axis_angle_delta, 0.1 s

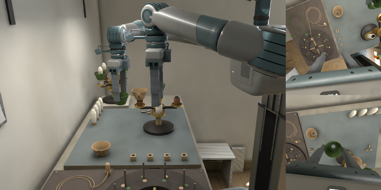R 696 12 219, 1 0 -100, -44 -90 0, 74. L 595 300 294, 0 0 -100, -36 -93 0, 70. Base. Camera 760 1056 564, -15 -94 -31, -99 16 -3

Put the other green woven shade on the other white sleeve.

right position: -5.4 1.3 4.4; rotation: 0.01 0.06 1.00 8.5; gripper: 7.1
left position: 0.0 0.0 0.0
base: 0.0 0.0 0.0
